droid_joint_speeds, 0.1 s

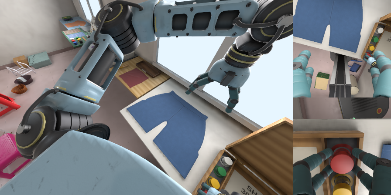R joints 10 72 -72 128 31 -61 -7, 211 -260 57, 0 0 -100, 27 96 0, 34, tips 18 -25 131, 19 26 131, -19 26 131, -19 -25 131. L joints 114 14 -88 89 -67 98 -12, 412 -15 492, 0 0 -100, 0 -100 0, 112, tips 19 66 131, 19 -66 131, -19 -66 131, -19 66 131. Torso joints 823. Base. Head 35 52. Camera 115 41 757, 51 35 -79, 57 -82 0

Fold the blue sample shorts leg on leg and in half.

[0.02, 0.07, 0.02, 0.12, 0.03, -0.05, 0.02, 0.65, -0.005, -0.046, 0.000, 0.000, 0.034, 0.000, 0.000, 0.039, 0.000, 0.000, -0.041, 0.000, -0.02, 0.01, -0.01, 0.07, -0.01, -0.03, 0.01, 0.00, 0.000, -0.035, 0.000, 0.000, 0.035, 0.000, 0.000, 0.035, 0.000, 0.000, -0.035, 0.000, 0.000, 0.000, 0.000, 0.00, 0.00, 0.00]
